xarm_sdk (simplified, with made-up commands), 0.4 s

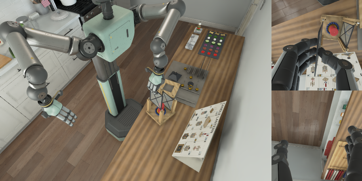R 201 -593 423, 1 0 -100, 91 41 1, 126, tips 0 -75 145, 23 74 147, 0 74 147, -23 74 147. L 476 -100 355, -2 -13 -99, 21 97 -14, 0, tips 0 10 144, 23 -5 146, 0 -5 146, -23 -5 146. Base. Camera 810 -639 1188, -41 44 -80, 78 62 -6
right.set_servo_cartesian([201.2, -593.2, 423.5, 179.7, 0.2, 114.1])
right.set_gripper_position(850)
right.move_thumb(0.0, -75.3, 145.1)
right.move_index(23.0, 73.7, 146.7)
right.move_middle(0.0, 73.7, 146.7)
right.move_ring(-23.0, 73.7, 146.7)
left.set_servo_cartesian([475.6, -99.6, 355.0, -172.2, 0.4, 167.8])
left.set_gripper_position(0)
left.move_thumb(0.0, 9.7, 144.2)
left.move_index(23.0, -5.0, 145.6)
left.move_middle(0.0, -5.5, 146.0)
left.move_ring(-23.0, -4.9, 146.2)
base.move(0.0, 0.0, 0.0)

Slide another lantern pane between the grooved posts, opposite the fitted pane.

right.set_servo_cartesian([201.3, -593.5, 423.3, 179.7, 0.2, 114.1])
right.move_middle(0.0, 73.6, 146.8)
right.move_ring(-23.0, 73.6, 146.8)
left.set_servo_cartesian([474.9, -98.7, 347.6, -172.2, 0.4, 167.9])
left.move_thumb(0.0, -10.1, 134.4)
left.move_index(23.0, 11.6, 136.1)
left.move_middle(0.0, 2.3, 142.7)
left.move_ring(-23.0, 13.1, 136.2)
base.move(0.2, 0.1, 0.0)
